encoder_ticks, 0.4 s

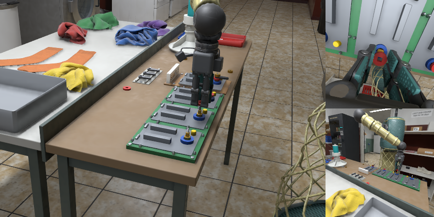R joints 96 31 57 111 -96 -60 117, 638 -63 81, -1 0 -100, -60 -80 1, 26. Torso joints 781. Camera 1073 864 515, -29 -86 -42, -95 30 5
3141,2399,2691,3308,957,1364,3377,26,781

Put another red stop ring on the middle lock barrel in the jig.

3125,2398,2690,3301,943,1369,3379,0,780
